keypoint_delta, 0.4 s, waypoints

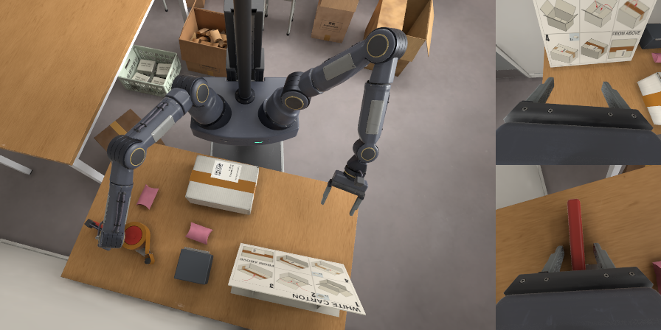R -571 1206 152, -44 87 20, 41 0 91, 58. L 312 1015 216, -28 67 -68, -92 0 38, 94. Base. Camera 1226, -1 94 35, 100 1 0

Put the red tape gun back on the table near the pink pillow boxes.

R508403497 L500500500 B500500500
